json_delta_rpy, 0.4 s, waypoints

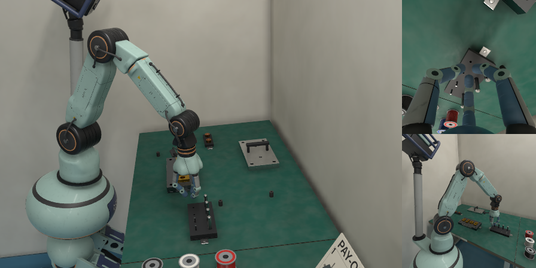R 347 -215 80, -1 1 -100, 100 3 -1, 15, tips 0 -16 147, 13 7 146, -13 7 147. Base. Camera 369 -1341 817, 2 91 -42, 100 -6 -7

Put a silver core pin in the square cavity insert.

{"arm": {"position": {"x": 7.7, "y": -77.7, "z": -11.1}, "rotation": {"roll": -0.3, "pitch": -0.6, "yaw": 0.0}, "index": {"index_x": -0.6, "index_y": -0.1, "index_z": 0.0}, "middle": {"middle_x": 0.0, "middle_y": -0.1, "middle_z": 0.0}}, "base": {"forward": -0.2, "left": -0.1, "turn_left": 0.0}}
